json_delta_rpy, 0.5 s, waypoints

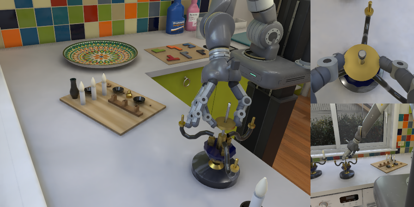R 534 355 192, 19 59 -79, 95 -31 -1, 49, tips 0 -38 176, 30 97 176, 0 34 177, -30 98 176. Camera 1015 836 609, -40 -76 -50, -90 44 5

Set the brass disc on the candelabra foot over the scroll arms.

{"arm": {"position": {"x": -0.7, "y": 0.0, "z": -32.0}, "rotation": {"roll": 0.0, "pitch": -0.1, "yaw": -0.1}, "grip": 0.22, "thumb": {"thumb_x": 0.0, "thumb_y": 12.9, "thumb_z": -2.9}, "index": {"index_x": 0.0, "index_y": 0.3, "index_z": -0.1}, "middle": {"middle_x": 0.0, "middle_y": -16.2, "middle_z": -4.1}, "ring": {"ring_x": 0.0, "ring_y": 0.6, "ring_z": -0.3}}}
